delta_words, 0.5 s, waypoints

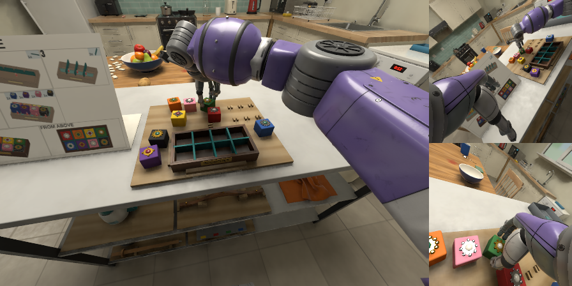R -26 279 491, -1 100 0, 54 0 84, 51, tips 15 15 124, 24 81 126, 6 80 126, -10 40 66. L -398 57 91, 1 100 0, -26 0 -97, 96, tips 15 12 123, 21 -106 124, 4 -106 125, -13 -107 122. Base. Head -10 46. Camera 331, 0 72 69, 100 0 0

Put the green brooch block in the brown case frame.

R down 2 tipaway 0 close 13t500504500i500490500m500495500r500500500 L up 1
